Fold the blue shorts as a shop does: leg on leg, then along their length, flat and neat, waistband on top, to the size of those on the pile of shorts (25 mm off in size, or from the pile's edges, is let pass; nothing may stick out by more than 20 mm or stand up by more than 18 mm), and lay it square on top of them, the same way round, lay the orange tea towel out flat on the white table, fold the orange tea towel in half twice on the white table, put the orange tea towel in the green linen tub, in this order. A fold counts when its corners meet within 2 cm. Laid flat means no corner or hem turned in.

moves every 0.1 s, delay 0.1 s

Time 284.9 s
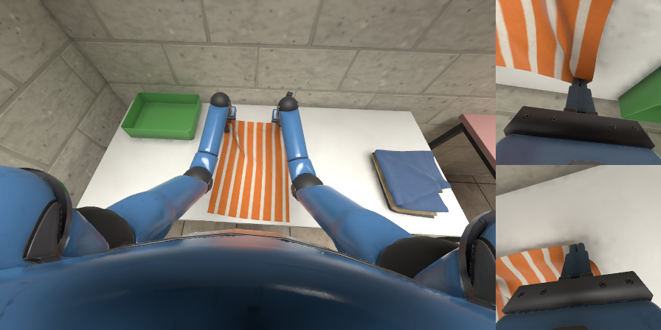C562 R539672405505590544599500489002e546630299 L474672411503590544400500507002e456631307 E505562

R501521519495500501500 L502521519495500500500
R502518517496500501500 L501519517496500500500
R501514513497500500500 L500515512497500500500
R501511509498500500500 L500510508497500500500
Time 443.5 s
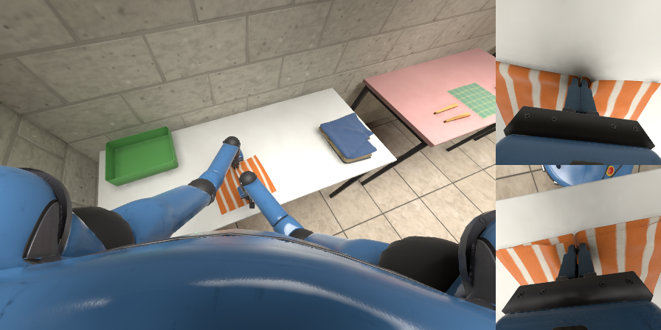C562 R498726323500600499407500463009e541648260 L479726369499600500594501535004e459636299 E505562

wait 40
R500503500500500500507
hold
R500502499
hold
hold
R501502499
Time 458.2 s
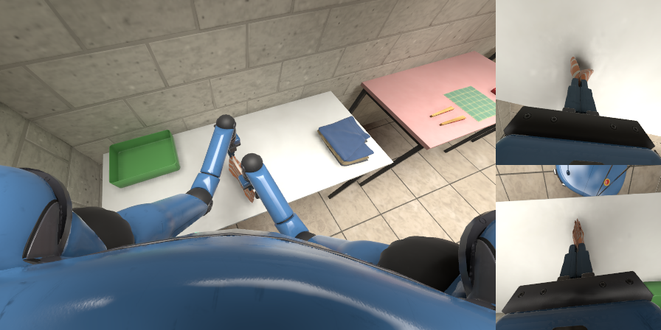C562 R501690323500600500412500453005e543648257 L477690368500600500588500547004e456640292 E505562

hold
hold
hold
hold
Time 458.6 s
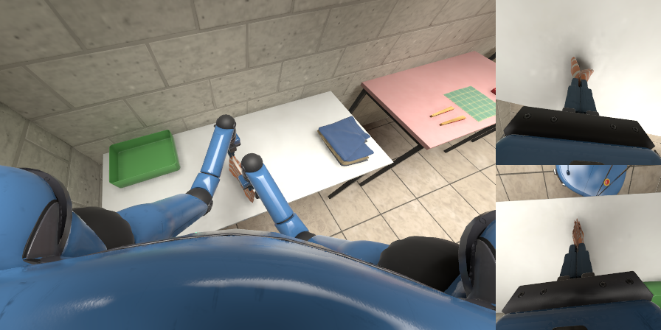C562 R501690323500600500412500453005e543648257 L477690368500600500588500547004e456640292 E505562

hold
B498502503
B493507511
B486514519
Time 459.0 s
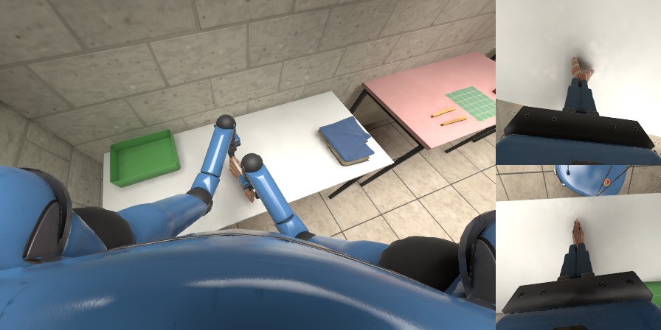C562 R501690323499600499412499453005e543648257 L476690368500600500588500547004e456640292 E505562

B481520527
B476524534
B471528540
R498499498 B468531545
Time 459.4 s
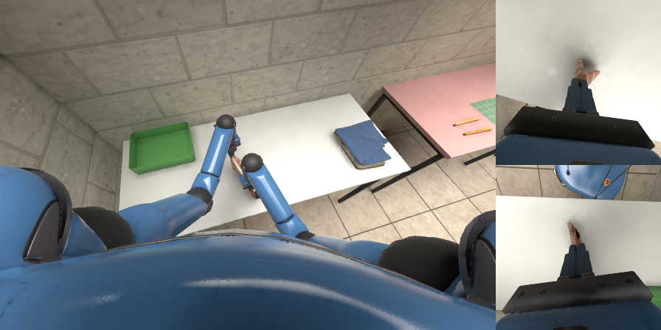C562 R501690323500600499412499453005e545648258 L477690368500600500588500547004e459640293 E505562

B466532548
B465533550
B465533550
B466532548
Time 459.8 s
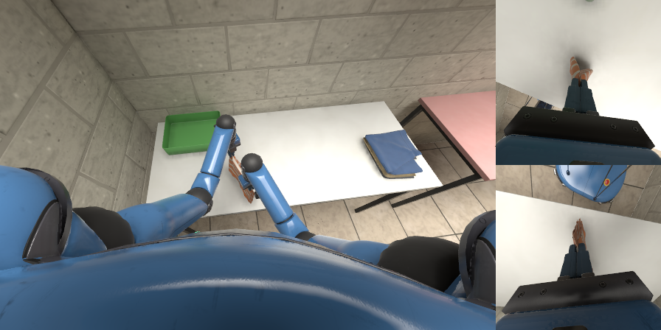C562 R501690323500600500412500453005e546648258 L477690368500600500588500547004e459640294 E505562

B468530545
L501499500 B472528540
B476524534
B481519528
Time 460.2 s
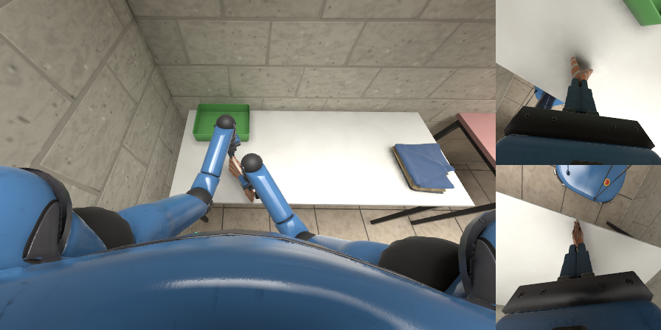C562 R502690323500600500412500453005e546648259 L477690369500600500588500547004e459640294 E505562

B487513520
B493507511
hold
hold
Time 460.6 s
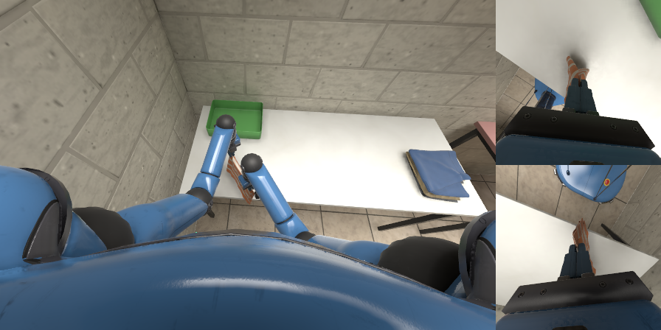C562 R502690323500600500412500453005e544648258 L477690369500600500588499547004e457640293 E505562

hold
hold
hold
hold
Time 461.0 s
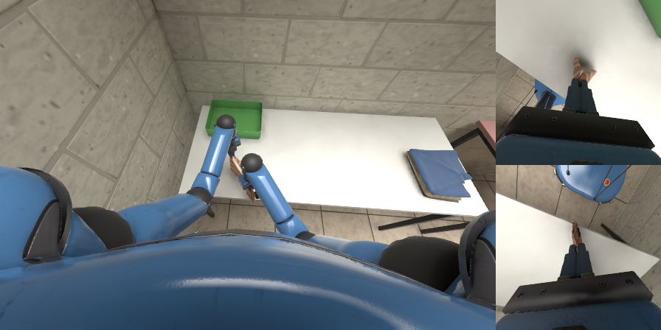C562 R501690323500600499412499453005e543648257 L477690368500600500588500547004e455640291 E505562

hold
hold
hold
hold
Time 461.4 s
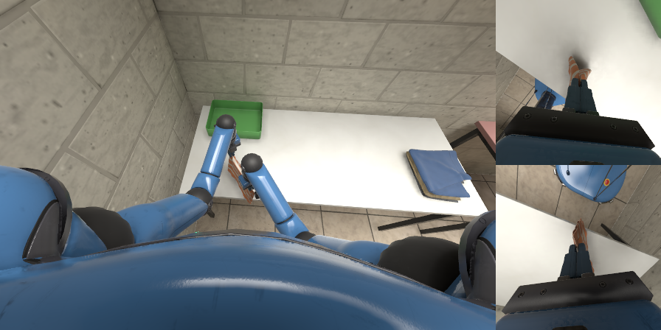C562 R501690323500600500412500453005e543648258 L477690368500600500588500547004e456640292 E505562

hold
hold
hold
hold
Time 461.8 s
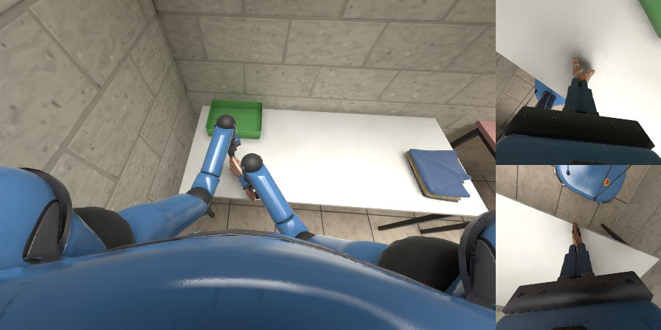C562 R501690323500600500412500453005e543648257 L477690368500600500588500547004e456640292 E505562

hold
hold
hold
hold
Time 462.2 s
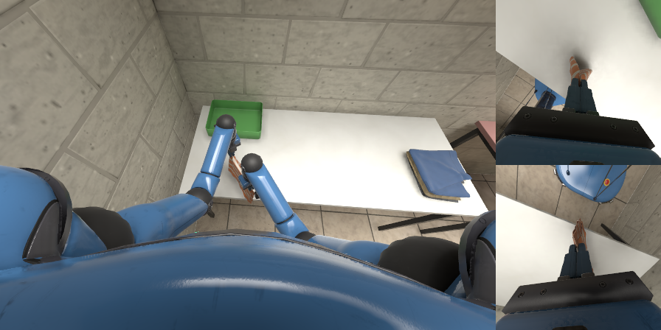C562 R501690323500600500412500453005e543648257 L477690368500600500588500547004e456640292 E505562

hold
hold
hold
hold
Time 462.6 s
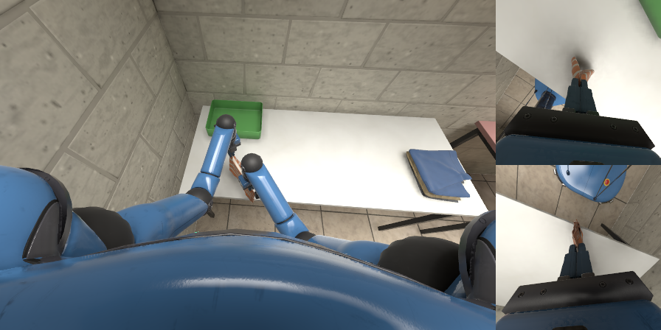C562 R501690323500600500412500453005e543648257 L477690368500600500588500547004e456640292 E505562

hold
hold
R501500498500497500500 L497500495500497500500
R502500495500494500500 L493500489500494500500
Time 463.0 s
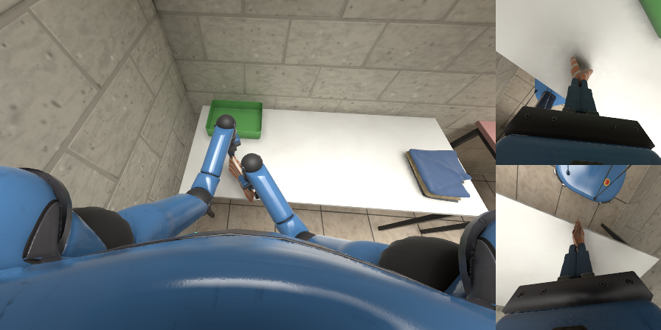C562 R501690323500600500412500452005e543648257 L477690368500600500588500548004e456640292 E505562

R503500493500491500500 L489500484500491500500
R503499492500489500500 L488500481500489500500
R503499492500489500500 L488501480500489500500
R502500492500489500500 L488501480500489500500
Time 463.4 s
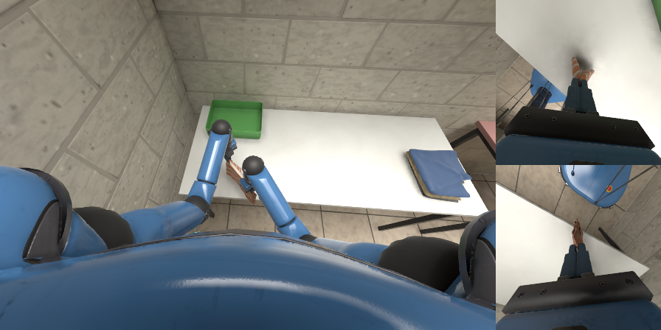C562 R503690320500600500420499440005e545649255 L472690361500600500580500560004e453643285 E505562

R502500493500489500500 L488500480499489500500
R502500494500489500500 L488500480499489500500
R503500494500489500500 L489500480500489500500
R502500493500490500500 L489500479500489501500
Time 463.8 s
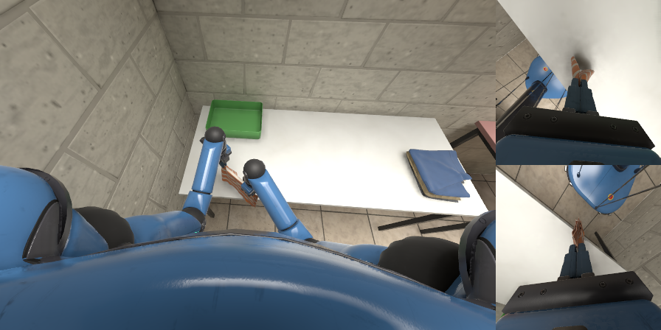C562 R503690317500600500431499427005e546649252 L467690352500600500569500573004e450647277 E505562

R502499493500490500500 L489500479500489501500
R501499494500489500500 L490500479500489500490
R500500495500489500500 L490500479500490500500
R500500495500489500500 L490500479499490500500
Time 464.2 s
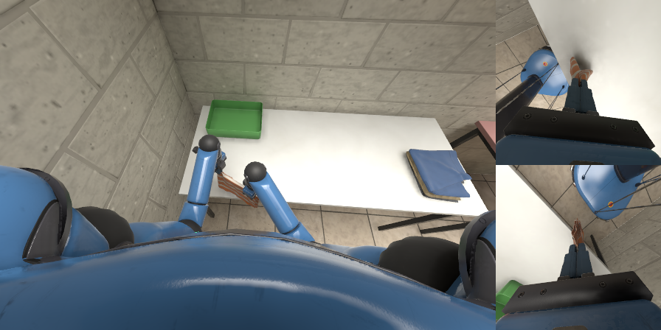C562 R504690314500600500444499417005e548650250 L462690343500600500556500583004e448649267 E505562

R500500495500490500500 L491500479499489500500
R500500495500490500500 L492500479500489500500
R499500495500489500500 L492500479500490500500
R499499495500489500500 L492500478500489500500
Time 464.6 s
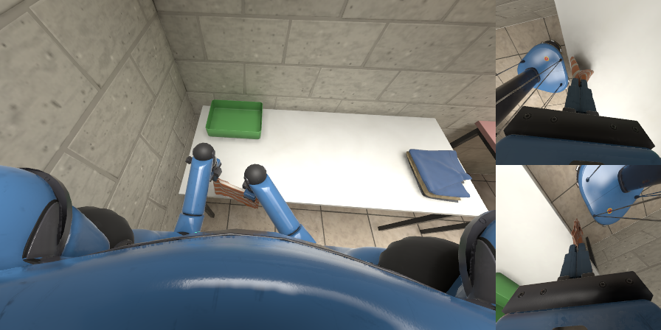C562 R504690312500600500458500409005e549650249 L458690333500600500542500591004e446650258 E505562

R500499496500490500500 L492500476500489500500
R499500496500490500500 L492500475500490500500
R498500495500489500500 L492500474500489500500
R497500495500489500500 L492500474499489500500
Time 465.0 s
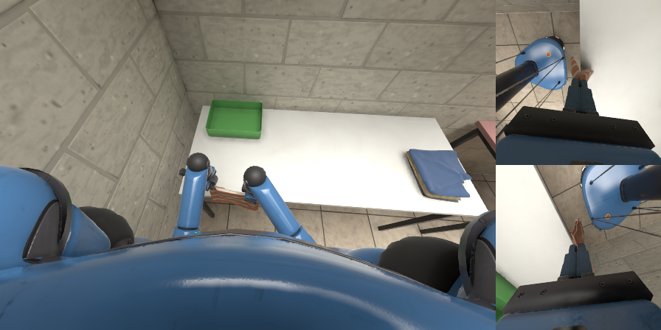C562 R504690310500600500474500404005e549650248 L454690323500600500526500596004e445650247 E505562

R497500496500489500500 L493500477499490500500
R497500497500490500500 L495500482500490500500
R498504498500493500500 L497504488500493500500
R499509498 L499510494500496500500
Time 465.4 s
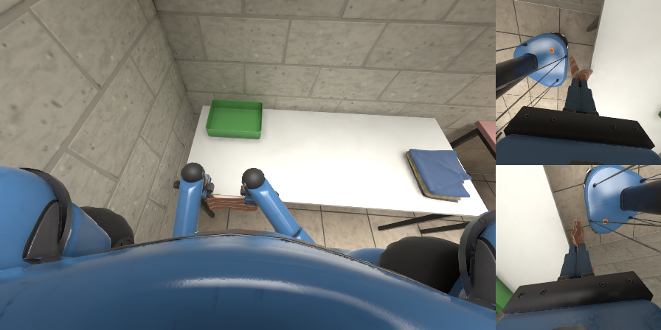C562 R502691309500600500489500401005e549650247 L452690314500600500511500599004e444649237 E505562

R500518498500499500500 L500518498
R500525498 L500525499
R500527499 L500527499
R500525500 L500525500499500500500
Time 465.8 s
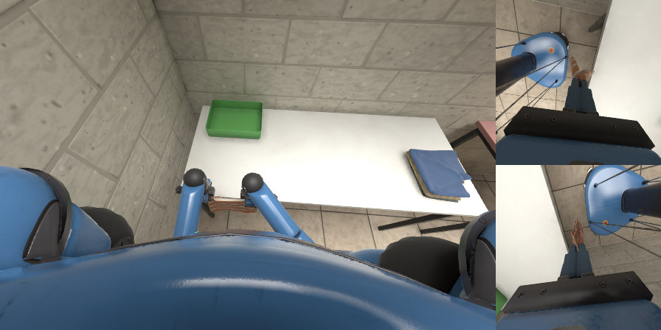C562 R502700308500600500491500400005e550650245 L452700312500600500509500600004e443648234 E505562

R501523501499500500500 L500523501
R501522502 L500522502499500501500
R500520503499500501500 L500520503499500501500
R500518503498500501500 L500518504499500500500
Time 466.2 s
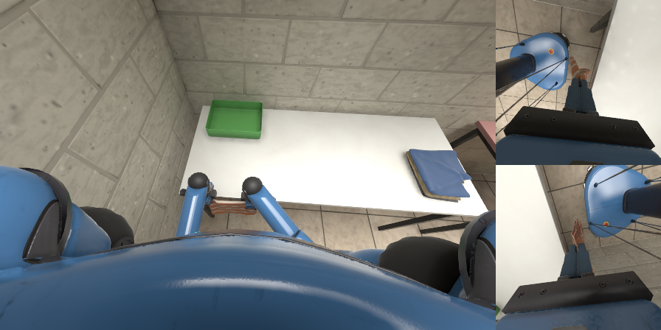C562 R502710309500600498491498400005e550650246 L452710313500600498509502600004e443648235 E505562

R501514503 L500514503499500500500
R500510503 L500510502
R500505502 L501505501
R500501500
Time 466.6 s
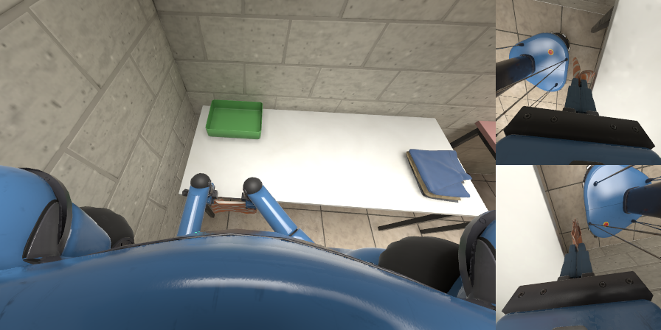C562 R502716310499600496491496401005e549650247 L452716314499600497510503599004e444649237 E505562

hold
hold
hold
hold
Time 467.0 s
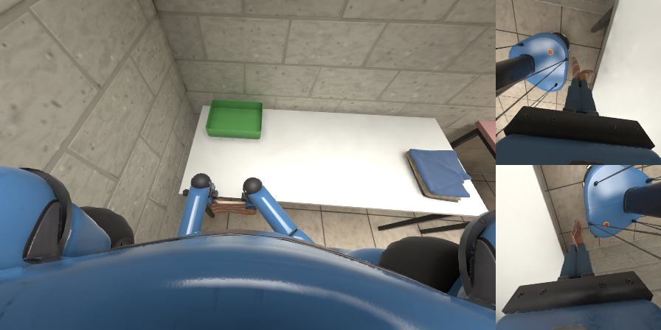C562 R502716310499600497491497400005e549650247 L452716314499600497510503599004e444649237 E505562

hold
hold
hold
hold
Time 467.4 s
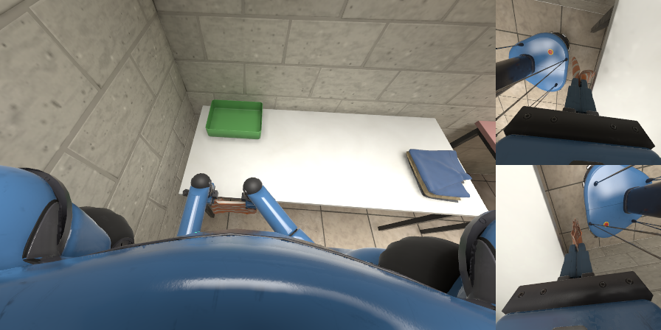C562 R502716310499600497491497400005e549650247 L452716314499600497510503599004e444649237 E505562

hold
hold
hold
hold
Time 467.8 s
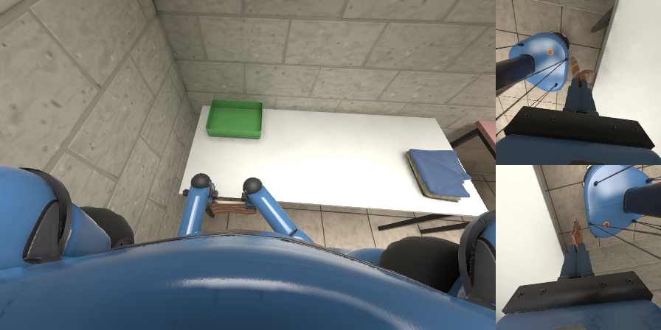C562 R502716310499600497491497400005e549650247 L452716314499600497510503599004e444649237 E505562

hold
hold
hold
hold
hold
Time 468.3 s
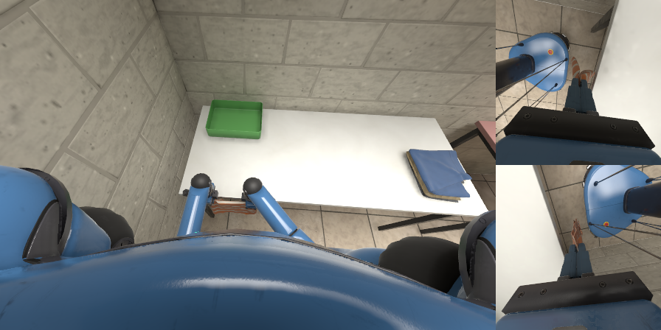C562 R502716310499600497491497400005e549650247 L452716314499600497510503599004e444649237 E505562

R500502500 L499502500500499504500
R500504499 L499504500500499508500
R501504499 L499505500501500510500
R501504500 L499504500501500510500
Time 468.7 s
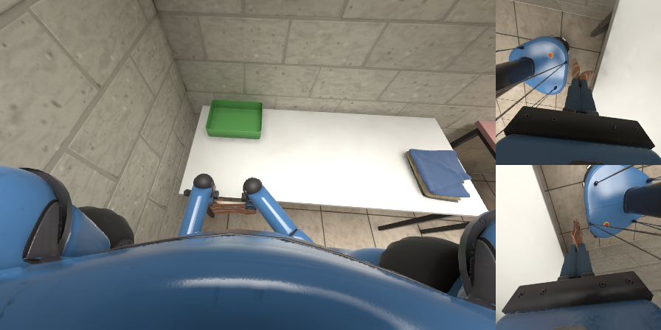C562 R502717310499600497491497400005e549650247 L452717314493600497509504600004e443649238 E505562

R501504500 L499504500501500509500
R501504499500500499500 L499504500501500509500
R501503499
hold
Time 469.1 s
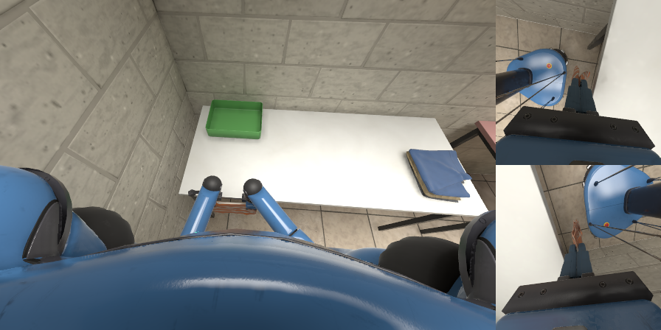C562 R503719309500600497491497400005e549650247 L451719314479598499509503600004e441649240 E505562

hold
hold
hold
hold
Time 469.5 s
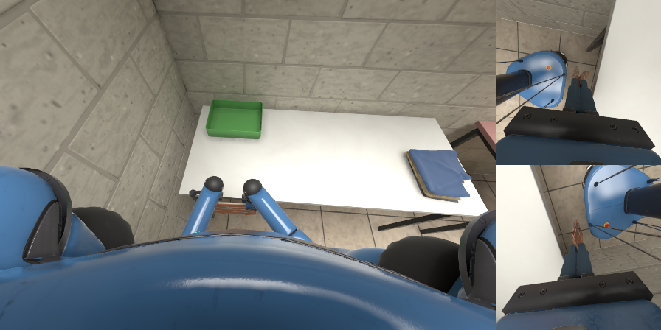C562 R503719309500600497491497400005e549650247 L451719314478598499509503600004e441649240 E505562

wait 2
R501503505499500500500 L500504505499500502500
R502506511498500500500 L500507511498500503500
R503508517498500501500 L501508517498500503500
R503509521497499501500 L501510520498501503500
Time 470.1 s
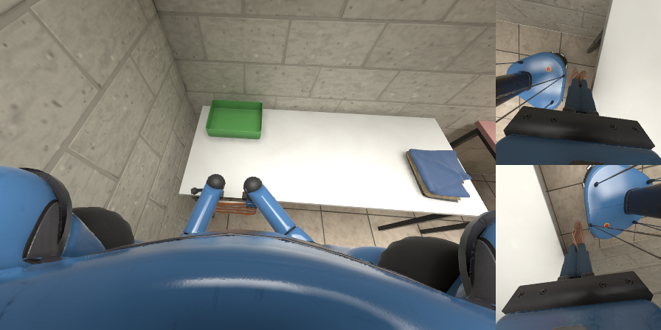C562 R503721313500600495491495401005e548650250 L451721318476597497509506599004e442650244 E505562

R503509521497500500500 L502510521497501503500
R503508522497500500500 L502508522497500503500
R503507522496500500500 L501506522497500503500
R502506521496500500500 L501506521496500502500
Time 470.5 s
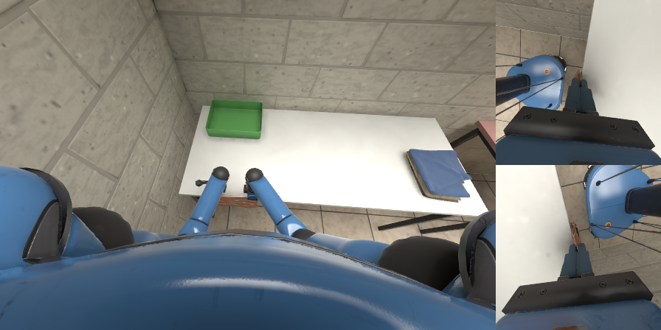C562 R504725322499599490491490401005e543648259 L452725327471596493509510599004e446650255 E505562

R502504519496500500500 L501505520496500501500
R502503518497500500500 L501503518497500501500
R502502515498500500500 L501502515497500501500
R502501511498500500500 L501501511498500501500
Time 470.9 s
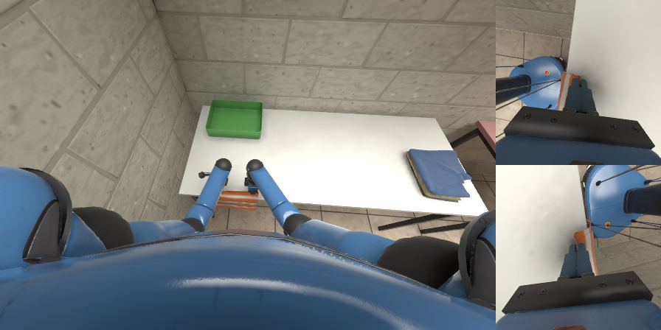C562 R505727331498599484491484402005e539645270 L453727335470594487509516598004e450648268 E505562

R501500506 L500500505
hold
hold
hold
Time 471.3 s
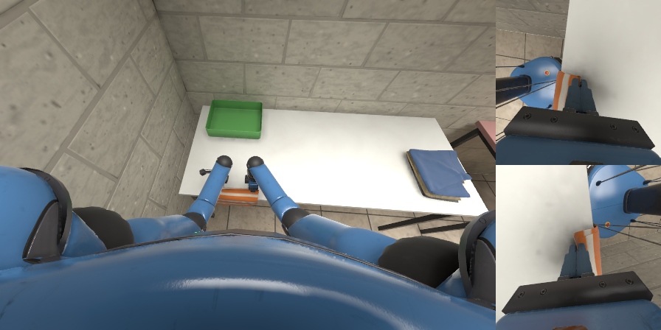C562 R505728333498598482491482402005e538643275 L453728338469594486509518598004e451648273 E505562

hold
B504500500
B510500500
B516500500
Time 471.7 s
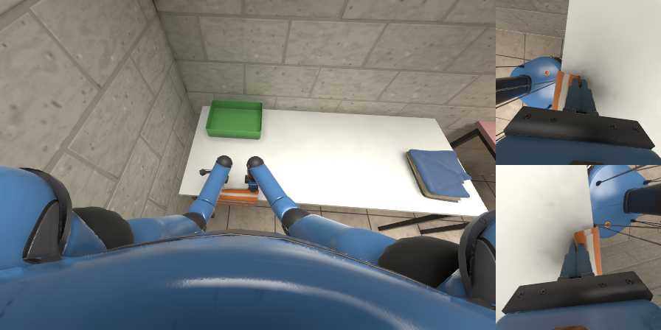C562 R505727334498598483491483402005e538643275 L453727338469594486509517598004e451648273 E505562

B520500500
B525500499
B529500499
B532500500
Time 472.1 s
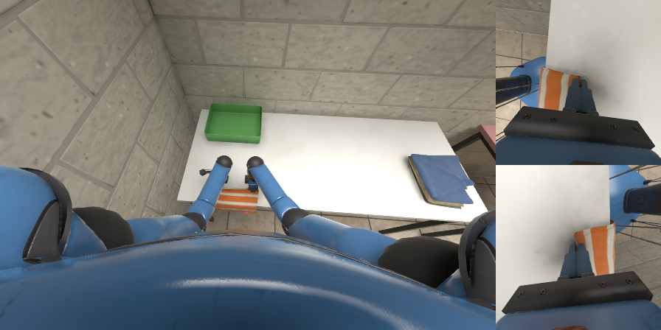C562 R505728333498598483491483402005e538643273 L453728338469594486509517598004e451648271 E505562

B533500500
B534500499
B534500499
B533500500
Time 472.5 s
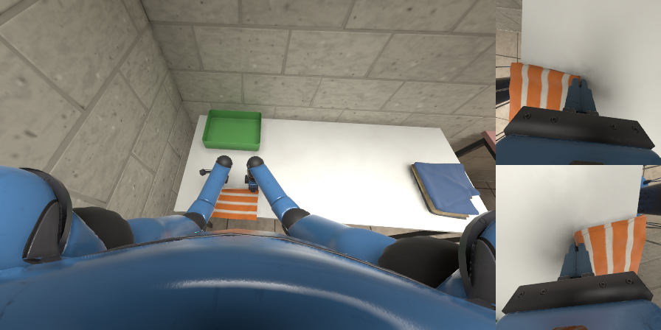C562 R505728333498598483491482402005e538643273 L453728338469594486509517598004e451648271 E505562

B531500500
B529500499
B525500499
B520500500
